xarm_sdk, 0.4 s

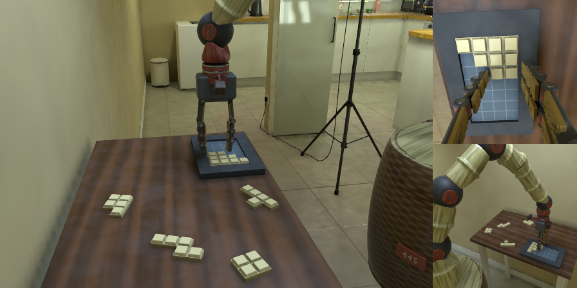R 372 -444 50, 0 0 -100, 92 -39 0, 52. Camera 825 298 414, -48 -79 -39, -85 52 -1
arm.set_servo_cartesian([372.2, -443.5, 50.3, 179.8, 0.1, 67.2])
arm.set_gripper_position(337)

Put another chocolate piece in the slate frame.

arm.set_servo_cartesian([418.6, -433.3, 79.9, 167.4, 4.9, 64.1])
arm.set_gripper_position(388)
